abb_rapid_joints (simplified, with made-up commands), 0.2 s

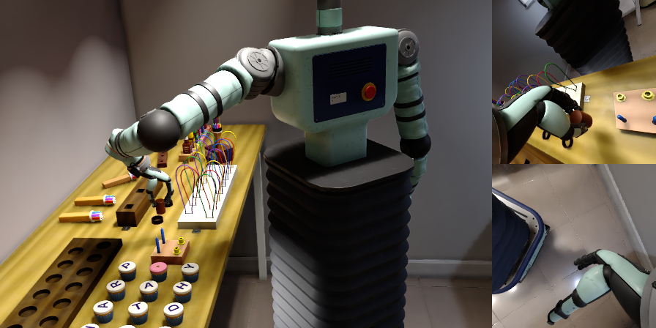R joints -10 13 -1 43 35 -49 16, 55 -335 555, -67 24 -70, 64 -27 -72, 81, tips 13 -10 103, 18 89 104, 3 90 105. L joints -45 70 18 112 126 -81 -70, 162 459 945, -1 11 -99, -13 99 11, 19, tips 13 -23 104, 20 -55 106, 5 -55 105. Torso joints 373. Base. Camera -1164 842 1588, 83 -41 -37, -47 -88 -6
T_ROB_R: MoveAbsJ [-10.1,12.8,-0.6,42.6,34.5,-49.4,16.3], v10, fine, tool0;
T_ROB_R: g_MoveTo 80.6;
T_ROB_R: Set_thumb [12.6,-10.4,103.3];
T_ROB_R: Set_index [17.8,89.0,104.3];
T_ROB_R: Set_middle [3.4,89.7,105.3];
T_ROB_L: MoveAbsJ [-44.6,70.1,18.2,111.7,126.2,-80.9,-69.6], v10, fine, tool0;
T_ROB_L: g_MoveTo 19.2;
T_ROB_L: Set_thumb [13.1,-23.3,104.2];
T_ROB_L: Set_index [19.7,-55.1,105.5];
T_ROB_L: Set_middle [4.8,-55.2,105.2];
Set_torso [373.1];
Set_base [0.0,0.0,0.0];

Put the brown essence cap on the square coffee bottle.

T_ROB_R: Set_thumb [12.6,-10.3,103.3];
T_ROB_R: Set_middle [3.4,89.6,105.3];
T_ROB_L: MoveAbsJ [-51.9,67.7,26.6,115.1,125.3,-72.9,-57.9], v200, fine, tool0;
T_ROB_L: g_MoveTo 4.6;
T_ROB_L: Set_thumb [13.9,-35.7,101.3];
T_ROB_L: Set_index [18.8,-48.6,103.9];
T_ROB_L: Set_middle [5.5,-48.6,102.9];
